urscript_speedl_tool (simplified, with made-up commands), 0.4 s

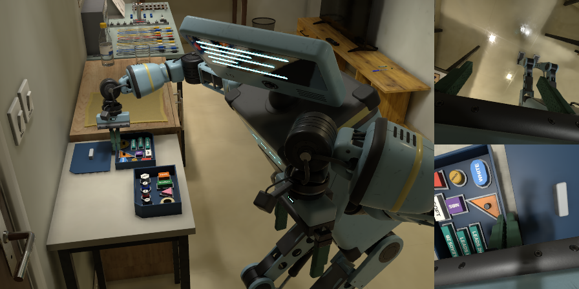R -358 832 1363, 5 97 -26, -99 0 -16, 4. L 140 545 569, 0 100 0, -37 0 93, 110. Base. Camera 1641, 0 52 86, 100 0 0

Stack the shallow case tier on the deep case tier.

right: speedl(in_tool([0.021, 0.000, -0.054, 0.01, 0.00, -0.06]), a=5)
right: rq_move(255)
left: speedl(in_tool([0.000, 0.000, 0.000, 0.00, 0.00, 0.00]), a=5)
left: rq_move(0)
set_base([0.000, 0.000, 0.000])
